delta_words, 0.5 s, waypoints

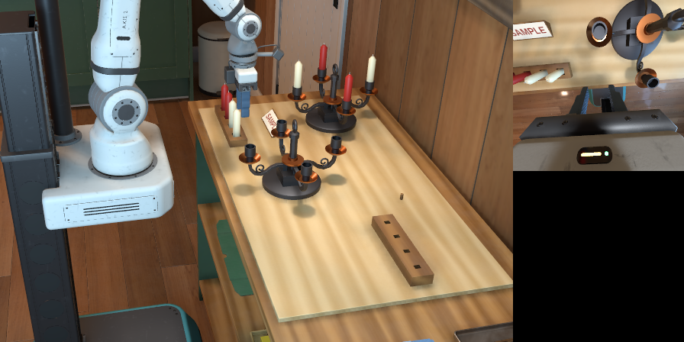R -13 821 1652, 1 100 -1, 24 -1 -97, 37. Base. Camera 998, 1 52 85, 100 -3 0

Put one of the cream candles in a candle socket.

R left 19 down 36 away 121 tipleft 1 B500500500
